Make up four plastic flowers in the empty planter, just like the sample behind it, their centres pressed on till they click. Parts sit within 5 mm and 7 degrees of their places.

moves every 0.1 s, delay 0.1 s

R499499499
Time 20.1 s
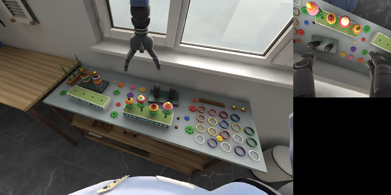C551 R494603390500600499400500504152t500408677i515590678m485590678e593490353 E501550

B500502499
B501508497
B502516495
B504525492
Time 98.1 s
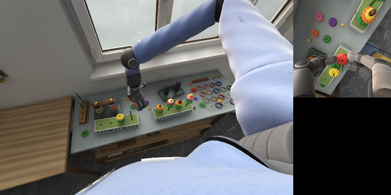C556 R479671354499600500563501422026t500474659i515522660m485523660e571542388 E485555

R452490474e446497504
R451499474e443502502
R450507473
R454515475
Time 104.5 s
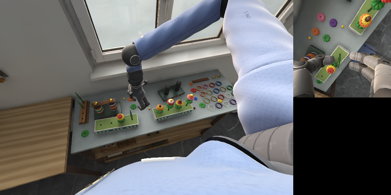C556 R488668356500600500570500428038t500469659i515529660m485530661e578539386 E485555

R553498519500497500500e563495481
R552499518500496499500
R552500518500496499500
R552499518500497499500
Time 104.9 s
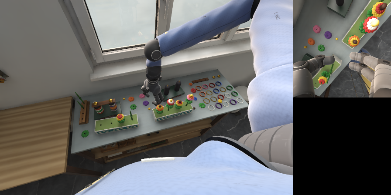C556 R513669365500600500574500433038t500469659i515529660m485530661e610537376 E485555

R553498519501497499500e557499471
R553498518501496500500e554498468
R552499518500496500500
R552498518500497499500
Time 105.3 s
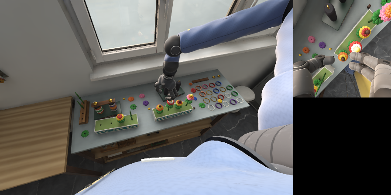C556 R535668372499600500577500437038t500469659i515529660m485530661e633536363 E485555

R553499518501497499500
R552499518501496499500e544502464
R552499519500496499500e539503465
R552498519500496499500e535503466
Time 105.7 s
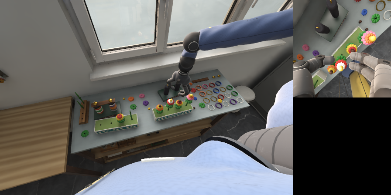C556 R558668381499600500581500441038t500469659i515529660m485530661e650537348 E485555

R552499518501497499500e533505466
R552499519501497500500e529505467
R552505518501495499500e527508469
R548511516501494499500e519510476
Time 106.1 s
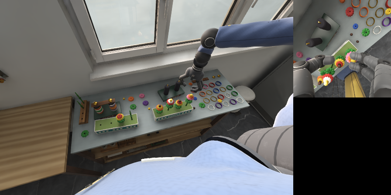C556 R580669388499600500584500446038t500469659i515529660m485530661e663540334 E485555

R542523515e513509484
R533534512
R523543508
R514550505
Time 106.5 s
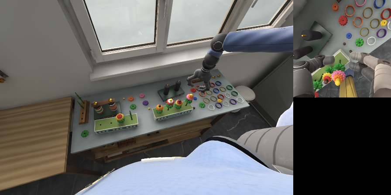C556 R595683394500600499586500449038t500469659i515529660m485530661e665544331 E485555

R506554502
R501554500501500500500e486518518
R499554498e484519519
R498549498
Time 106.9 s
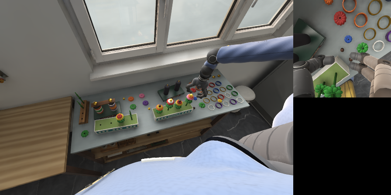C556 R597706394500600499586499449038t500469659i515529660m485530661e660551338 E485555

R498538498e490523510
R498526498e496521503
R498513498e499514500
Re500508499
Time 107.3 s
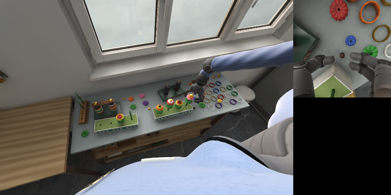C556 R597719394500600500586500449038t500469659i515529660m485530661e657559340 E485555

hold
hold
hold
hold
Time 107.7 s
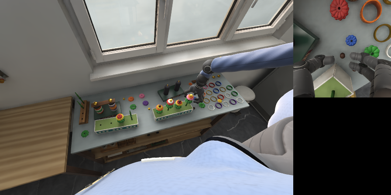C556 R597719394500600500586500449038t500469659i515529660m485530661e658560340 E485555

hold
hold
hold
hold
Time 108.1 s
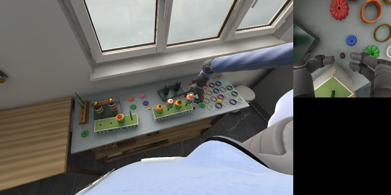C556 R597719394500600500586500449038t500469659i515529660m485530661e658560340 E485555

R498507498t500507500i500496500m500495500e498511501
R498516497i500495500e497518501
R498519496t500506500i500495500m500494500e496518502
R499514498i500496500m500495500
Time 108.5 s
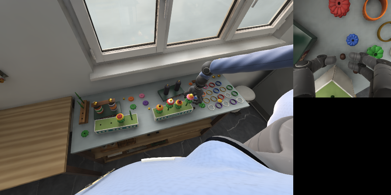C556 R596724393500600500586500449027t500475659i515525660m485525660e657564340 E485555

R499510498t500498499i500499499m500498499
R499506499t500504497i500494497m500495497
R500503499t500499499i500499499m500498499
Rt500504499i500495499m500495499
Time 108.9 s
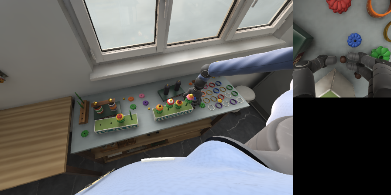C556 R596728393500600500586500449022t500477657i515521658m485521659e656566341 E485555

Rt500508497i500493498m500493498
Rt500508497
Rt500497502i500504502m500505502
Rm500507503
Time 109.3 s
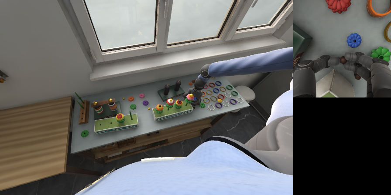C556 R596728393500600500586500449011t500482655i515516657m485516657e656566341 E485555

Rt500494504
Rt500497502i500505503m500505503
Ri500504502m500504502
R500501498t500498501i500504502m500504502
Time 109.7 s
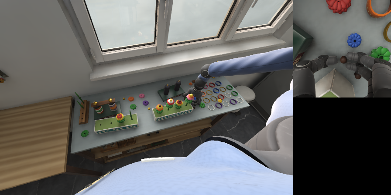C556 R596728393500600500586500449022t500477658i515521659m485521659e656566341 E485555

R500503498m500504502
hold
hold
Ri500504503m500504503
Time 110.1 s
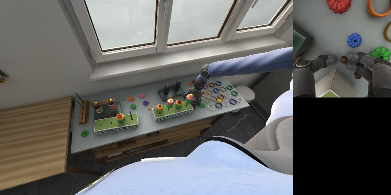C556 R597728394500600500586500449022t500477658i515521659m485521659e656566341 E485555

Rt500498502
hold
hold
R500501498t500504500i500497501m500497501
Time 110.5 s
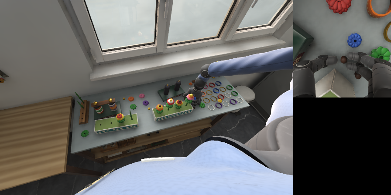C556 R596728394500600500586500449022t500477658i515522659m485522659e656566342 E485555

R500500498t500505500i500496501m500496501
R500500498i500495500m500496500
Rt500504500i500495500m500495500
Ri500495500m500495500
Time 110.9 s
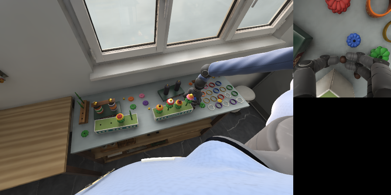C556 R597727393500600500586500449013t500482658i515517660m485518659e656566341 E485555

Rt500503500i500496500
Rt500503500i500496500m500496500
Rt500498500i500500501m500496500
Rt500498500m500499500
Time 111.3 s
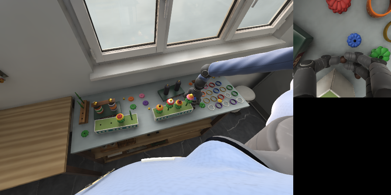C556 R596727393500600500586500449007t500483658i515514660m485513660e656566341 E485555

Rt500501499i500499500
Rt500503499
hold
R499498499t500503499
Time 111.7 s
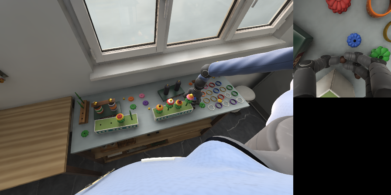C556 R596728393500600500586500449007t500483658i515514660m485513659e656566341 E485555

R500492499i500498499
R500483499m500499500
R499470499
R498459499
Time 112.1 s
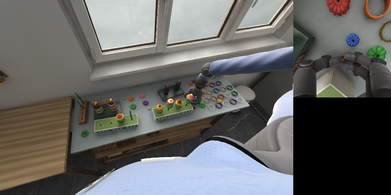C556 R597723393500600500586500449007t500484658i515514660m485513660e657565339 E485555

R499449499e512480488
R500443498e513478486
R499440499e512480486
R498441498e511484486
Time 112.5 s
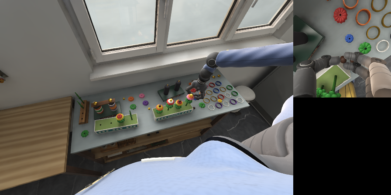C556 R596699393500600501586501449007t500484658i515514660m485513660e665554332 E485555

R495441497e509483489
R491442496
R483444493
R473450489
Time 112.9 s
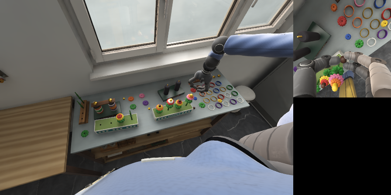C556 R593676392499600501586501449007t500484658i515514660m485513660e668548326 E485555

R462459485499502499500
R454471482499504499500
R449484480499505500500e479491527
R445492478499504500500
